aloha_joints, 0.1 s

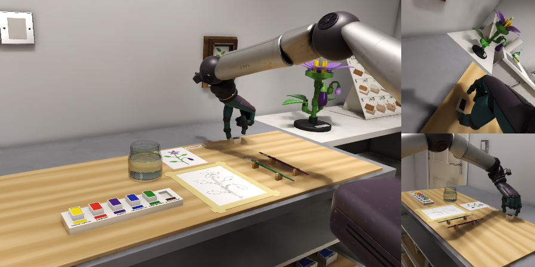R joints -7 74 41 44 99 -81 -73, 740 135 44, 2 -4 -100, 47 -88 4, 31, tips 15 15 124, 15 79 125, 6 44 74, -10 40 66, -21 39 59. Torso joints 696. Base. Camera -306 469 359, 94 -20 -28, -19 -98 4
[-0.121, 1.284, 0.717, 0.763, 1.727, -1.415, -1.282, 0.33, 0.015, 0.015, 0.124, 0.015, 0.079, 0.125, 0.006, 0.044, 0.074, -0.010, 0.040, 0.066, -0.021, 0.039, 0.059, 0.696, 0.000, 0.000, 0.000]

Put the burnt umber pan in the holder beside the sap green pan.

[-0.123, 1.288, 0.717, 0.760, 1.727, -1.415, -1.282, 0.30, 0.015, 0.021, 0.124, 0.015, 0.073, 0.125, 0.006, 0.044, 0.074, -0.010, 0.040, 0.066, -0.021, 0.039, 0.059, 0.696, 0.000, 0.000, 0.000]
